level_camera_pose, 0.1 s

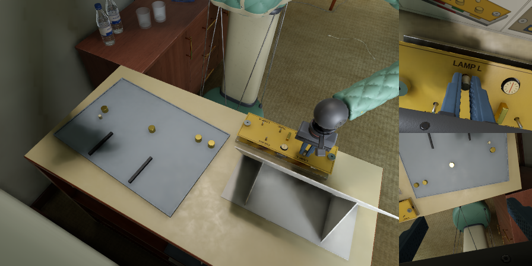R -221 296 664, 0 100 0, -85 0 53, 110. L 375 765 461, 1 100 0, -88 0 47, 12. Camera 1660, 1 82 58, 100 -1 0
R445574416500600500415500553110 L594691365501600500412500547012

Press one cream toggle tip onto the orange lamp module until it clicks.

L594693365501600500412500547000
